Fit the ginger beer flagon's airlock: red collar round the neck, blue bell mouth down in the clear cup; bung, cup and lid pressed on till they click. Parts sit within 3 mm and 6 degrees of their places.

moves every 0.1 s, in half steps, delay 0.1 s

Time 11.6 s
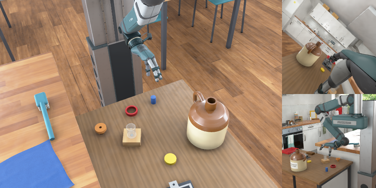C544 R502682465523588459536453419096t515488623i524605624m506606625e504586452

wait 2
Ri501500500
Ri502500500m501500500
Rm502500500
Rm502500500
hold
Ri501500500
hold
Rt500501500i501499500m500499500
R496504498502502501500t500511501i500486501m500488500
R489512495505504502500
R478526490511510505500t500508501i500494501m500488500
R467538485516514507500t500506500i500498500m500495500
R458550481522518510500t500506501i500497500m500498500
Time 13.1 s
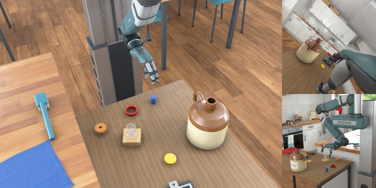C544 R498688463518591464532460414080t515499624i524594626m506593625e499586450

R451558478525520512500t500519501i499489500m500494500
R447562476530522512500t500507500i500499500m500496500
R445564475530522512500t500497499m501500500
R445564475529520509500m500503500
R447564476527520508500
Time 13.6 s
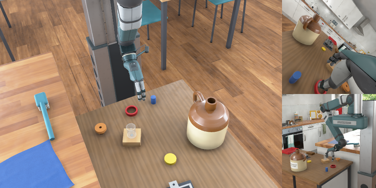C544 R484704458504599485517485403071t515505624i524591626m506591625e483583444

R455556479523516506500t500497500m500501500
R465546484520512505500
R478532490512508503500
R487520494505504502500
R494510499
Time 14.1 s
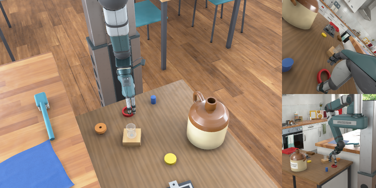C544 R477715455500600500508500400075t515502624i524591626m506592625e474584443

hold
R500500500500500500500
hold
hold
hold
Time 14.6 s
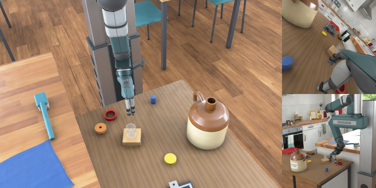C544 R476716455500600500508500400075t515502624i524591626m506592625e473585443

R488498497499502502500
R475496493500506504500
R455494488499510506500
R439492483500512509500
R430492481500512509500
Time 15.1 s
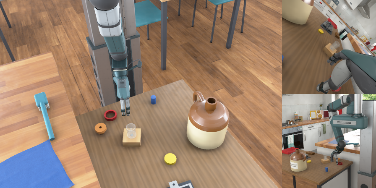C544 R468715453496600500502500400075t515502624i524591626m506592625e464583443

R426494479500512509500
R437500484500510509500
R452504489501508507500
R472508494
R485508495
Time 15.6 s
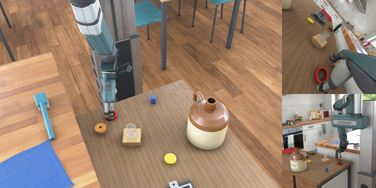C544 R454715449490600501494500400075t515502624i524591626m506592625e451581444

hold
hold
hold
R499522502t500512500i500490500m500488500
R499540502
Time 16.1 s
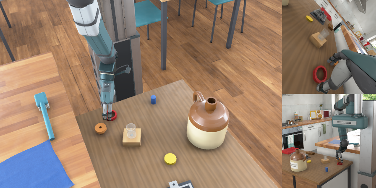C544 R453717449490599501494500400071t515503625i524590626m506590625e450582444

R500538500t500511500i500490500m500488500
R501524498t500510500i500489500m500489500
R500514500t500509500i500494500m500495500
Rt500499500i500500499m500499500
Rt501504499i500499499m500499499
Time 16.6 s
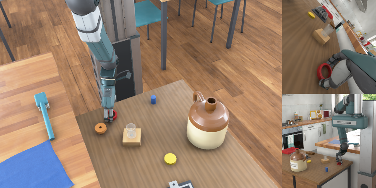C544 R453723449490599501494500400050t514513625i524579626m506578626e450588445

R500502500500500500500t502509498i499496499m500496498
Rt502513498i499494499m500494498
Rt501512499i499494500
Rt500513499i499492500m500493499
R500494500
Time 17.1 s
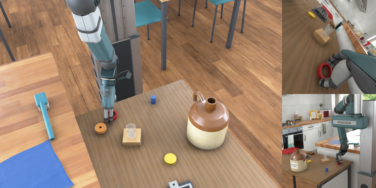C544 R453723449490599501494500400049t516514624i524579625m506577625e450588445

R504484500500498500500
R520472494500492500500
R538460489500486500500
R560448484500478500500
R578442479500472500500
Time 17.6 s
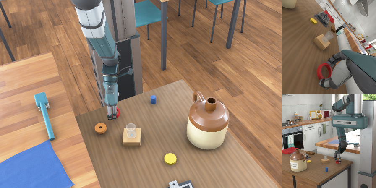C544 R461715447489599500503500400048t515514624i524578626m506577625e458580443

R588440476500470500500
R590442475500470500500
R590444475500470500500
R592444476500472500500
R592446476501474498500
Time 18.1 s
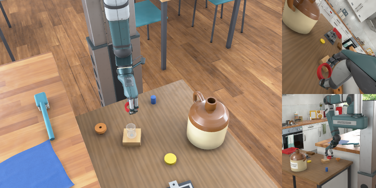C544 R483700441490599497530500405048t515514624i524578626m506577625e480562442

R595446475501474498500
R595446475500474500500
R595446475500476500500
R595446475501478498500
R594448477501480498500
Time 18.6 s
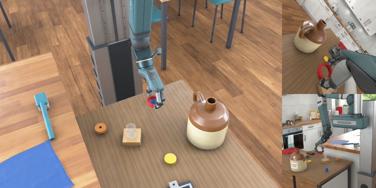C544 R507686434490599495550501413048t515514624i524578626m506577625e498545450

R594448477498480499500
R593448474498482499500
R593450474500482500500
R595450475500484500500
R594450477501484498500
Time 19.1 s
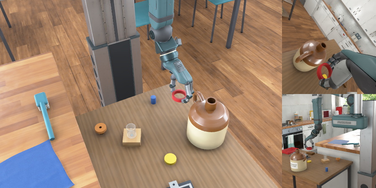C544 R530672427492599493564500423048t515514624i524578626m506577625e507532460

R594452477501486498500
R587458478500488500500
R575464480500490500500
R557476486500492500500
R539484492
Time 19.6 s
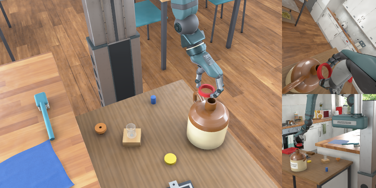C544 R551662421492599493571501430048t515514624i524578626m506577625e513527467

R521494497
hold
R502502501498500499500
hold
R500500500500500500500
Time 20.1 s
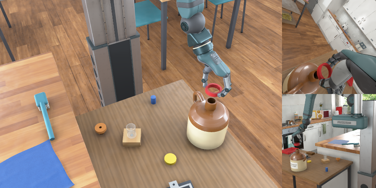C544 R554662421493599492572500431048t515514624i524578626m506577625e514527467

hold
Rt502514499
R500500500
hold
hold
R498520499503504499500
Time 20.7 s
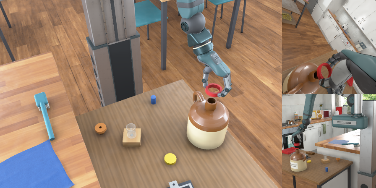C544 R554662421493599492572500431048t516514625i524578626m506577625e514527467

R497538497506510496500
R497548497
R499544497
R500536500
R500530500
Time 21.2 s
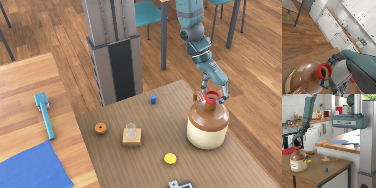C544 R553671420494600496569501427048t516514625i524578626m506577625e516536464

R500532500
R500536500
R499536502
R500530500
R500518500t500514498i500493499
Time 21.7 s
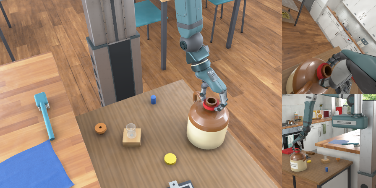C544 R553680420494600496569501428048t516514625i524578626m506577625e517544462

hold
hold
R500502500t500510499i499495499m500495499
Rt500503500i500498500m500498500
R500500500t501499500i500501500m500501500
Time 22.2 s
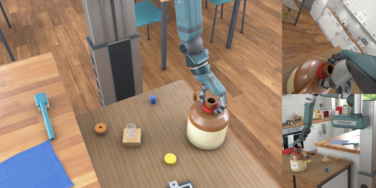C544 R553682420494600495569501428049t515513625i524578626m506577625e518545462

R500494500t501497500i500503500m500503500
R500482500t501495500i500505500m500505500
R498466499t500491500i500510500m500511500
R494442499500502500500t500494500i500508500m500509500
R487422500i500504500m500506500
R462416502501508498500
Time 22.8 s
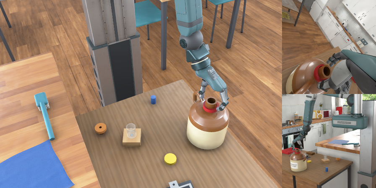C544 R553673420495600495568500427067t515505625i524588626m507587625e515534464

R432426504501514498500
R407454506503518499500t500501500
R390486505503522499500
R386512505503524499500
R386528505501526498500
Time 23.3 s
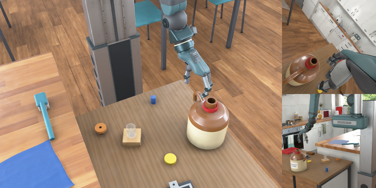C544 R532660422496600497557500418067t515506625i524588626m507588625e502523463

R386538505501526498500
R388544504501526498500
R391548503502526501500
R391552503502528501500
R393556504501528498500
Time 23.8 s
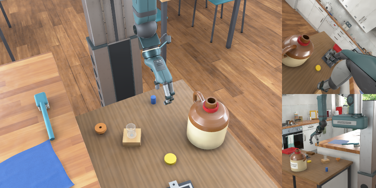C544 R504671424496600499536500407067t515506625i524588626m507588625e489531453

R394558506499530497500
R395560505498530499500
R396560505500528500500
R398562506500530500500
R399564504501530498500
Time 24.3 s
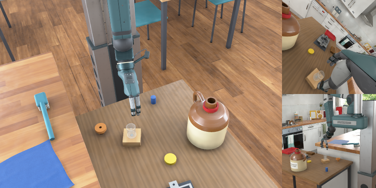C544 R478686425498600500510500401067t515506625i524588626m507588625e471548444

R399566504500530500500
R401566505500528500500
R407566506500528500500
R416562506498526499500
R434550505498520499500
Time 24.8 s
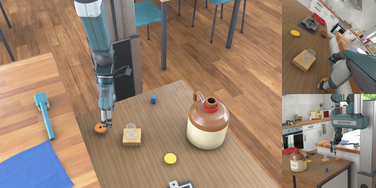C544 R454704426500600500484500401067t515506625i524588626m507588625e451565443

R452536504500514500500
R472524505
R484514501
R493506501500502500500
hold
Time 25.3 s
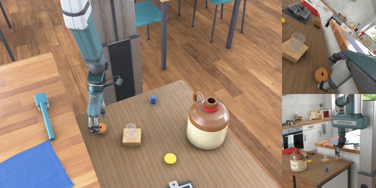C544 R445711427500600500476500403067t515506625i524588626m507588625e446571444

hold
hold
R500520500t500510500i500489500m500488500
R502540501t500511500
R502540501t500510500i500489500m500488500
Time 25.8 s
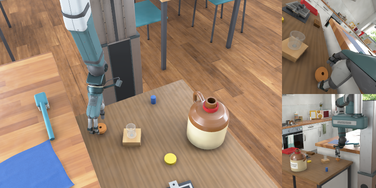C544 R445715427500600500475500403053t515512625i524580626m507580626e446575444

R500526500t500510500i500489500m500489500
Rt500509500i500494500m500494500
Rt499500500i500494500m500499500
R500502500t500503499i499498499m500498499
Rt500508498i499495499m500495498
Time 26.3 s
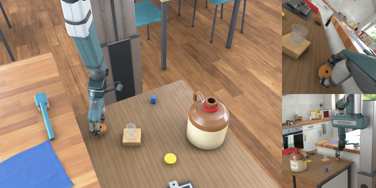C544 R445719427500600500475500403042t515516625i524572626m507574626e446578445

Rt502514498i499495499m500493498
Rt501513498
R500500500t501514497i499492498m499492498
R502494501
R503482499500498500500
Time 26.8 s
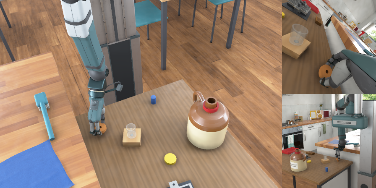C544 R445718427500600500475500403039t515517624i524572625m506572625e446578445

R512464499500496500500
R524446500500492500500
R547432497500486500500
R569426494500480500500
R584428494500476500500
